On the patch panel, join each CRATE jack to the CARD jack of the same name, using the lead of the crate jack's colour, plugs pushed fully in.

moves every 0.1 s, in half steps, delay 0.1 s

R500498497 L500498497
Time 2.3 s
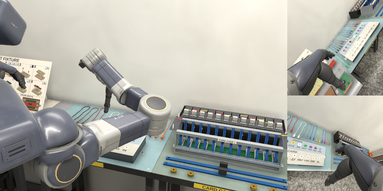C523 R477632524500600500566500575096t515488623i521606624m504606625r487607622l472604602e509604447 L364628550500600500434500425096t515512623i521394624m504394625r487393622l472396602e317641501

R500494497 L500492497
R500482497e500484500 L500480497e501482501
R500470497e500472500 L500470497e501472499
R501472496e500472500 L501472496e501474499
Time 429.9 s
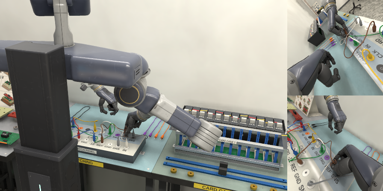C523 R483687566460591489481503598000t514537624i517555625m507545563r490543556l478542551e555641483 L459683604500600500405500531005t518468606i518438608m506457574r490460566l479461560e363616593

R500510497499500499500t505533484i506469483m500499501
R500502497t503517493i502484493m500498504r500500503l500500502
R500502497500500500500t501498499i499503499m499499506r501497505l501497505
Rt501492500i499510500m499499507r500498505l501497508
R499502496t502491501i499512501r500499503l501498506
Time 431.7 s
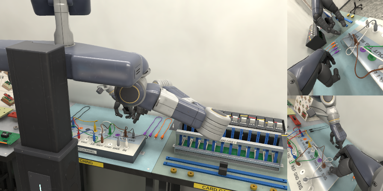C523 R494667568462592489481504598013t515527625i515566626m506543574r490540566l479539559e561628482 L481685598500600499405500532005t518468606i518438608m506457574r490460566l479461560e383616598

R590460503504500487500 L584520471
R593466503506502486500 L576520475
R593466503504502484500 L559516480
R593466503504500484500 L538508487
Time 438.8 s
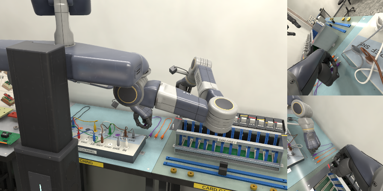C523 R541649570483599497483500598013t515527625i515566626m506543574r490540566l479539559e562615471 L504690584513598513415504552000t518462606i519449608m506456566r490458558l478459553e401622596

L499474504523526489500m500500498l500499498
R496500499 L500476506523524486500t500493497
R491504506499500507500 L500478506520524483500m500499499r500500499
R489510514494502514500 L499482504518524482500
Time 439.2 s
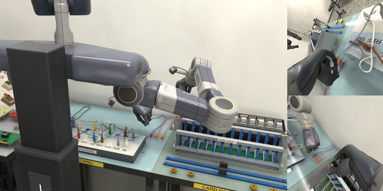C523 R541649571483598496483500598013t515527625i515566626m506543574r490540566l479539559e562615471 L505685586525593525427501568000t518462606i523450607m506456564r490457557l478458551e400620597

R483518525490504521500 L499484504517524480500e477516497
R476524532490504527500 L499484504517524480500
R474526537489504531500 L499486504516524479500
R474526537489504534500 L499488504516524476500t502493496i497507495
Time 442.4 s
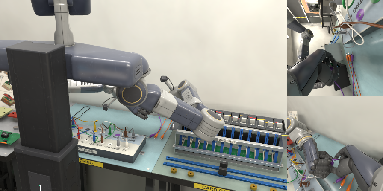C523 R509669590433573490491506599012t514528625i515566625m506543574r490540566l479539559e558636493 L507677590574561527466500594000t520462607i520449608m506455563r490457556l478458551e387641589

hold
hold
hold
hold
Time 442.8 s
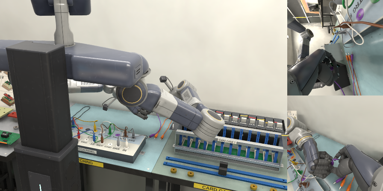C523 R509669590433573490492505599011t514529624i515566625m506543574r490540566l479539559e558636492 L507677590574561527466500594000t520462607i520449608m506455563r490457556l478458551e387641589

Rt502499499
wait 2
R499498499t502498500
Lt500493496i500508494
Rt501498501
hold
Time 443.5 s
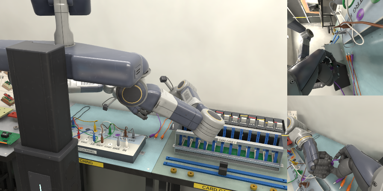C523 R509669590433573490492505599012t515528623i515566625m506543574r490540566l479539559e558636492 L507677590574561527466500594000t520463607i522449608m506455563r490457556l478458551e387641589

hold
Lt499493497i498503498
Rt501498501 Li498504498
Lt500493497
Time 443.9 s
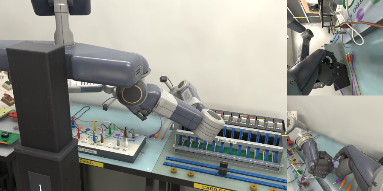C523 R509669590433573490492505599012t515528624i515566625m506543574r490540566l479539559e558636492 L507677590574561527466500594000t518461605i522451606m506455563r490457556l478458551e387641589

Lt501493497i500506497
Lt501495498i500504498
Lt501497499i500502499
R499502501 Lt501496498i501503498m500501501r500500501l501501501
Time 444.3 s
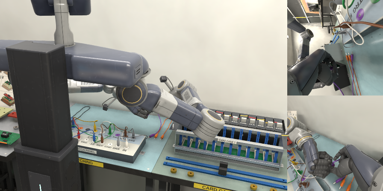C523 R509669590433573490492505599012t515528624i515566625m506543574r490540566l479539559e558636492 L507677590574561527466500594000t518461606i520450607m506455563r490457556l478458551e387641589

R501504504 Lt500495498
Lt500496498l501500500
Rt499500500 Ll501500500
Rt499501500 Lt501496498
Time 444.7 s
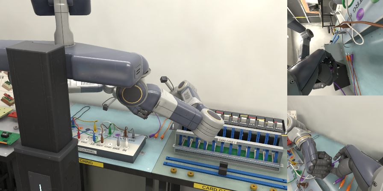C523 R510670591433573490491506599013t516526625i515566625m506543574r490540566l479539559e558636493 L507677590574561527466500594000t517460606i520450607m506456564r490457557l478459551e387641589

Lt501495497m500499499r500500499
Lt501494497i500505497l500500499
hold
Lt501493496i501506496r500499499
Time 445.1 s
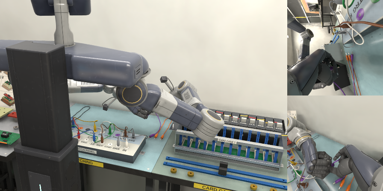C523 R510670591433573490492505599013t515527625i515566625m506543574r490540566l479539559e558636493 L507677590574561527466500594000t518460606i519450607m506455563r490458556l478459551e387641589

Lt501495497i501504497m500500499r500499499l500499499
R497500497t500506500i500495500 Lt500497499i500502499l500499500
R497504494 Lm500501501r500500501l500500501
R499506493t500507500i500495500
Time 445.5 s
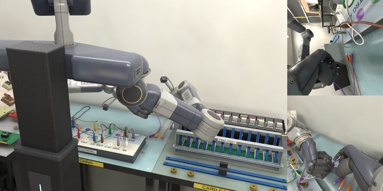C523 R510670591433573490492505599009t515530625i515564626m506543574r490540566l479539559e558636493 L507677590574561527466500594000t517460606i519450607m507455562r490457556l478458550e387641589

Rt500502499 Lt501496498i501504498m500501502r500501502l501501502
Rt500509497i501491497m500500499r500500499 Lt501495497m500500501r500501500l501500501
R499500499t501518494i503483494m500500497r500500497l500500498 Lt501494497i501505497m500499500r500500499
Rt503525490i505476489l501500497 Li501505497m500499499l500500499
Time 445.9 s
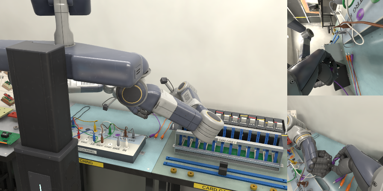C523 R510671590433573490492505599000t515535624i516558625m506543574r490540565l479539559e558637492 L507677590574561527466500594000t517460606i520450607m507456564r490458557l478459552e387641589

Rm500500497r500500497 Lt501493496i501506496l500500499
Ri504478490m500500497r500500497l501501497
Rm500500497 Lt501497498i500503498m500499498r500499498l500499498
Rm500500497r500500497l500500498 Lt500499499i499501499m500501500r499500500l501500500
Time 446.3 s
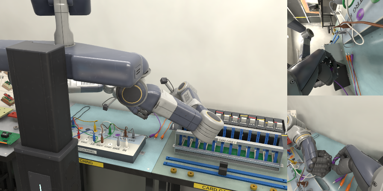C523 R510671590433573490492505599000t516538623i516558625m506544570r490540561l479540555e558637492 L507677590574561527466500594000t517460606i520450607m507455563r490457556l478458551e387641589

Ri503477490m500500497r500500497l500500498 Lm500501502r500501502l501501502
Lt500499499i500500499m500501504r500501504l501501503
Rm500500497r500501497l500501498 Lm500501504l500501503
Lr500500502
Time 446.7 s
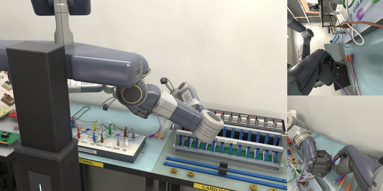C523 R510671590433573490492505599000t516538623i517558625m507544567r490540558l479540553e558637492 L507677590574561527466500594000t517461606i519449607m507456565r490458558l479459553e387641589

Rt503526489i504474488m500500497 Lt500499499i500501500m500500502r500501502
Rt503527488i504473487m500501498r499501499l500501499 Lt500502500i499497501m500500502r500500502l501501502
Rm500501498 Lt500506501i499491501m500500502r500499503l501502503
Rr500501499 Lt500508501i499489500m500500502r500499504l500501503
Ri504472486r500502499 Lt500506500m500500502r500500502
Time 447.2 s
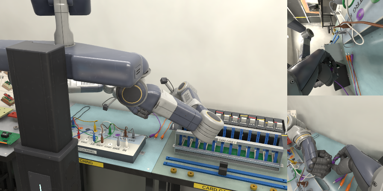C523 R510671590433573490492505599000t515538624i517558625m507544564r490542556l478541551e558637492 L507677590574561527466500594000t517463606i519446608m507456568r490458561l479461555e387641589

Lt500503500i499496500m500500506r500500502l500500502
Lr500501501
Ll501500502
L494494497r500501501
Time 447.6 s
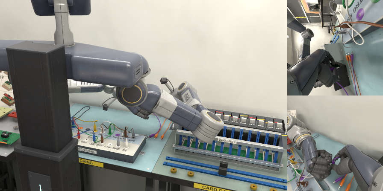C523 R510671590433573490492505599000t515538624i517557625m507545563r490543556l478542551e558637492 L507677590574561527466500594006t517468606i518437608m507457573r490458564l478461558e387641589

L483486494
L470474490r500501501
L459458484
L458452483t500499500r500501501
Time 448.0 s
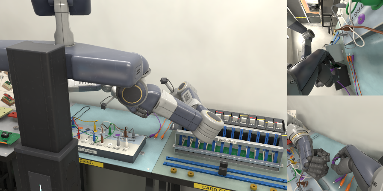C523 R510671590433573490492505599000t515538624i517557625m507545563r490543556l478542551e558637492 L504674589574561527466500594007t517468606i518437608m507456575r490459565l479461559e384640589

L468460487e469480506
L479474490e480482506
L490488496
hold
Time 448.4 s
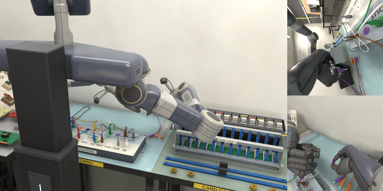C523 R510671590433573490492505599000t515538624i517557625m507545563r490543556l478542551e558637492 L497666586574561527466500594006t517468606i518437608m507456575r490460566l479461559e376636590

hold
hold
R497498497
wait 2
R510490496500498497500 L501502499499496504500
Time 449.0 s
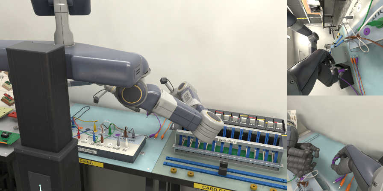C523 R510671590433573490492505599000t515538624i517557625m507545563r490543556l478542551e558637492 L497665586574561527466500594006t517468606i518437608m507456575r490460566l479461559e376636590

R525482492501496493500 L506504497494490511500
R547470487503494489500 L511508497490484518500
R559460483503492486500 L516512499489480523500
R568456480501490484500e520454494 L518514499487476524500
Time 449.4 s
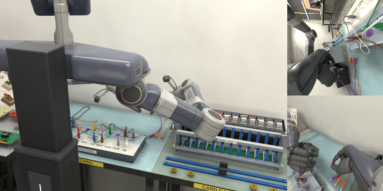C523 R516668589437577489489505599000t515538624i517557625m507545563r490543556l478542551e559634491 L498667586567568529459501591006t517468606i518437608m507456575r490460566l479461559e379632592

R569454479503490483500 L517516497484476524500
R568454480503492483500 L517516497483476525500
R561460482501492484500 L517516497483474525500
R545470486500492489500 L518518499483474523500e548468509
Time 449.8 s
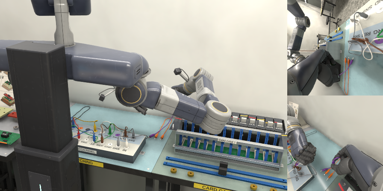C523 R532658585447584487483505598000t515538624i517557625m507545563r490543556l478542551e563625489 L502671586547583531444502583006t517468606i518437608m507456575r490460566l479461559e388623597

R528478492500494492500 L518520499482474521500e547476504
R513488496 L518520499480474520500e545486500
L517522500479474518500e542492497
L518526499480474517500e542498494
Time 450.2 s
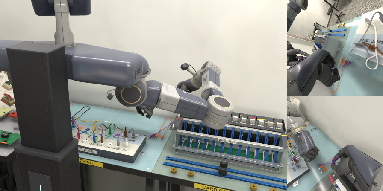C523 R540654583453587485480506598000t515538624i517557625m507545563r490543556l478542551e564621489 L506676586527593526428502569006t517468606i518437608m507456575r490460566l479461559e399617598

L520528497482472515500
L520530497480470514500
L518532499479470513500
L518532499480472511500
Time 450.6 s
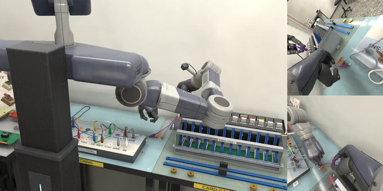C523 R540654583453587485479506598000t515538624i517557625m507545563r490543556l478542551e564621489 L510683585510598515415501552006t517468606i518437608m507456575r490460566l479461559e408618596

L518530499483472508500
L516524499486478506500
L508516500490486504500
L503506500496492501500
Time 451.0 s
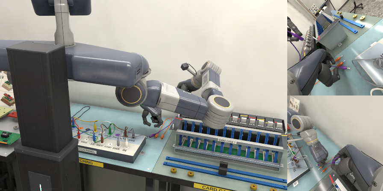C523 R540654583453587485479506598000t515538624i517557625m507545563r490543556l478542551e564621489 L514690585501600502406500534006t517468606i518437608m507456575r490460566l479461559e414621593

hold
hold
hold
hold
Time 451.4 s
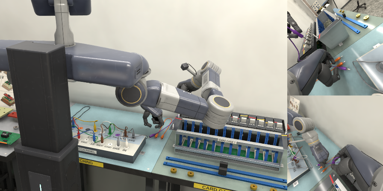C523 R539654583453587485479506598000t515538624i517557625m507545563r490543556l478542551e564621489 L514691585500600500405500531006t517468606i518437608m507456575r490460566l479461559e415622593

L496500496500506500500
L493504493500514500500
L490506490500524500500e509510494
L489508489500530500500
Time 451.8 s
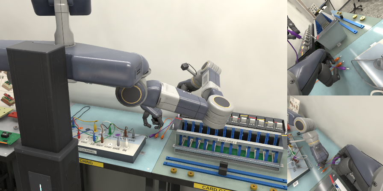C523 R539654583453587485480506598000t515538624i517557625m507545563r490543556l478542551e564621489 L514692584500600500407500538006t517468606i518437608m507456575r490460566l479461559e415623593

L490508487501534499500
L489510486500536500500
L487510487500536500500
L487510487500534500500
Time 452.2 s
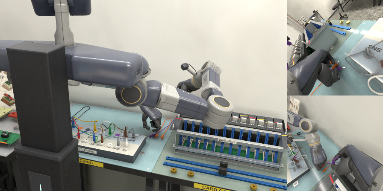C523 R539654583453587485480506598000t515538624i517557625m507545563r490543556l478542551e564621489 L512694582500600500420500560006t517468606i518437608m507456575r490460566l479461559e418626591

L486510489500534500500
L487514487500532500500e526502486
L492524491500522500500
L494530494501512501500
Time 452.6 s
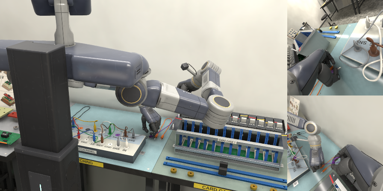C523 R539654583453587485479506598000t515538624i517557625m507545563r490543556l478542551e564621489 L510697579500600500437500578006t517468606i518437608m507456575r490460566l479461559e422628588

L496526496500506500500
L496518499
hold
hold
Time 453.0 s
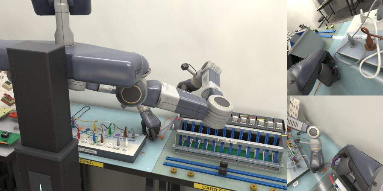C523 R540654583453587485480506598000t515538624i517557625m507545563r490543556l478542551e564621489 L509703579500600500440500580006t517468606i518437608m507456575r490460566l479461559e424630586

hold
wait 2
Lt500496500i500504500
hold
Li500504500
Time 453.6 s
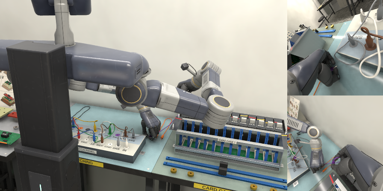C523 R539654583453587485480506598000t515538624i517557625m507545563r490543556l478542551e564621489 L509702579500600500440500580005t517467606i518438608m507456575r490460566l479461559e425630586

Li500504500
Lt500499500i500504500
Lt500503500i501504500
Lt500504500i500505500
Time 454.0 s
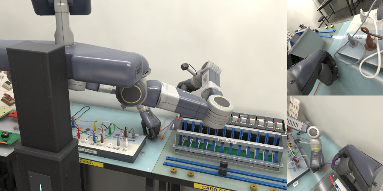C523 R539654583453587485480506598000t515538624i517557625m507545563r490543556l478542551e564621489 L509702579500600500440500580000t517463606i518443608m507456575r490460566l479461559e425630586

Li500504500
L499500499t500498499i500501499m500500499r500500499
Lt500497500i500502499m499500500r499500500
Lt500495500i500501500
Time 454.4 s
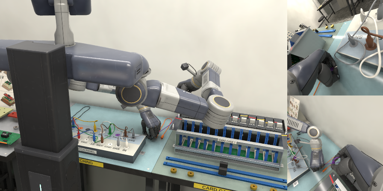C523 R539654583453587485480506598000t515538624i517557625m507545563r490543556l478542551e564621489 L509703579500600500440500580000t517466606i519447608m507456574r490460566l479461559e425630585

Lt500496500
L496500499t500496500i500501500
Lt500499499i500502499
Lt501498498i501504497m500500498r500499498l500500498
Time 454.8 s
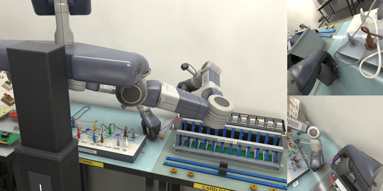C523 R539654583453587485479506598000t515538624i517557625m507545563r490543556l478542551e564621489 L509703579500600500440500580000t517462607i519447608m506457574r490460566l479461559e425631585

Lm500500497r501500497
L499500499t501497499i501505498l501500497
L499500499m500500497r500500497
Lt500496498m500500497r500500497l501499498
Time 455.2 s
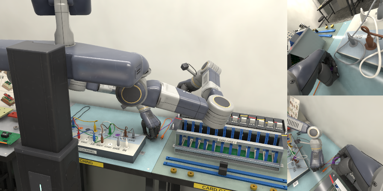C523 R539654583453587485480506598000t515538624i517557625m507545563r490543556l478542551e564621489 L509703579500600500440500580000t518463606i519449607m506457572r490460563l479461557e425631585

Lt500495498m500500497r500500497l500500498
L497502500m500500497r500500497l500500498
Lm500500497l500500498
hold
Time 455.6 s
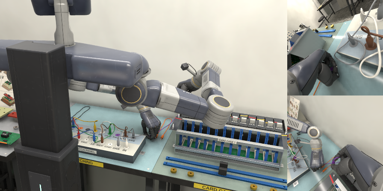C523 R539654582453587485480506598000t515538624i517557625m507545563r490543556l478542551e564621489 L509703579500600500440500580000t517463606i519449608m506456568r490460560l479461555e425631585

R487498496 L496492499m500500497r500499498l500499498
R469498491500496500500 L494474500501500499500
R445500487500494500500e500502494 L475460508504502496500i501505497m500499498
R419500481501492499500e500500489 L443458520507506490500t501495497m500499498r499499499l500499499
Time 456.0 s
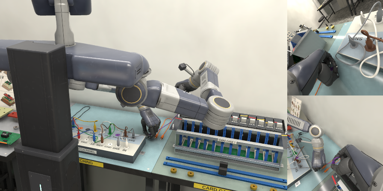C523 R537654582453587484478506597000t515538624i517557625m507545563r490543556l478542551e564622488 L509701579500600500440500580000t517462606i519449608m506456565r490459558l479460553e424630586

R403500476501494499500e499502490 L418462531510508484500
R398502474500496500500 L409464536511508483500
R397504473499496501500 L408466535511508483500r500499499l500499499e391496518
R398504474500496500500 L408470535511510483500e388496507
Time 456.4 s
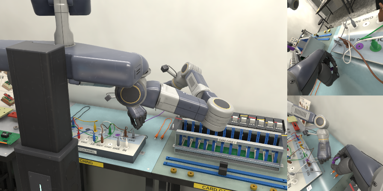C523 R515655577455587482474506596000t515538624i517557625m507545563r490543556l478542551e564622486 L492691587513599508445500583000t518462606i520449608m506455563r490459557l478459552e403628594

R400504476500496500500 L407472536511510480500e388502495
R398504474501496501500 L405474535514510477500e386510481
R398504474501496501500 L404476536514510475500e390516468
R398504474500496500500 L405478538514510475500e396520457
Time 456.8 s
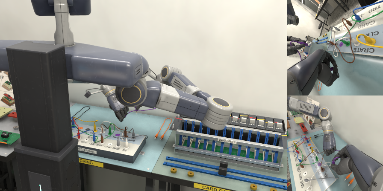C523 R493656571455587481471505595000t515538624i517557625m507545563r490543556l478542551e564622489 L472685595530594517451500587000t518462606i520449608m506455563r490458556l478458551e377629593

R398504474500496500500 L405480538513510473500e404522449
R400504473500496500500 L405482538514510472500e413526440
R400504473500496500500 L405484538514510472500e424528435
R398504474500496500500 L407488536514510469500e439530433
